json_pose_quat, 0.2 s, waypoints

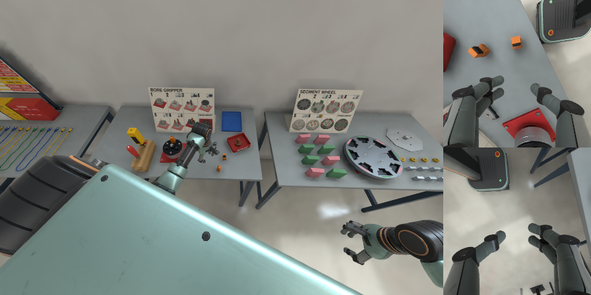R 317 -361 221, 0 1 -100, 100 0 0, 37, tips 0 -28 145, 12 26 147, -12 26 147. L 465 284 99, 4 -1 -100, -98 19 -4, 44, tips 0 31 146, 12 -30 147, -12 -30 147. Base. Camera 117 30 830, 50 24 -83, 43 -90 0
{"right": {"position": [0.317, -0.361, 0.221], "rotation": [0.001, -0.708, -0.706, -0.003], "gripper": 0.037, "thumb": [0.000, -0.028, 0.145], "index": [0.012, 0.026, 0.147], "middle": [-0.012, 0.026, 0.147]}, "left": {"position": [0.465, 0.284, 0.099], "rotation": [0.012, -0.636, 0.771, -0.016], "gripper": 0.044, "thumb": [0.000, 0.031, 0.146], "index": [0.012, -0.030, 0.147], "middle": [-0.012, -0.030, 0.147]}, "base": [0.000, 0.000, 0.000]}

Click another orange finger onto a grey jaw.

{"right": {"gripper": 0.036, "thumb": [0.000, -0.027, 0.145], "index": [0.012, 0.025, 0.147]}, "left": {"position": [0.462, 0.238, 0.086], "rotation": [0.013, -0.695, 0.719, -0.015]}}
